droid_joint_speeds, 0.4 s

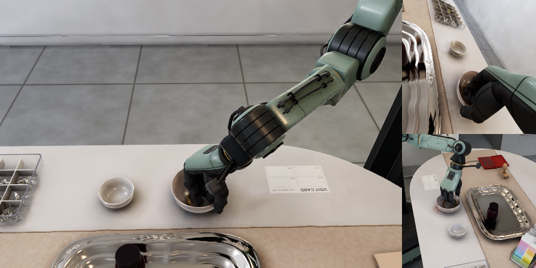R joints -52 29 68 -28 -98 90, 511 409 34, -12 11 -99, 73 -66 -16, 20, tips 20 31 149, 31 77 150, 8 64 150, -13 48 80. Torso joints 717. Camera 495 883 674, 6 -73 -68, -100 -8 0

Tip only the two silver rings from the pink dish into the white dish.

[-0.23, 0.05, -0.17, -0.56, -0.06, 0.17, 1.00, 0.005, 0.059, -0.017, -0.003, -0.030, -0.008, -0.002, -0.025, -0.014, 0.000, -0.001, -0.014, 0.000]
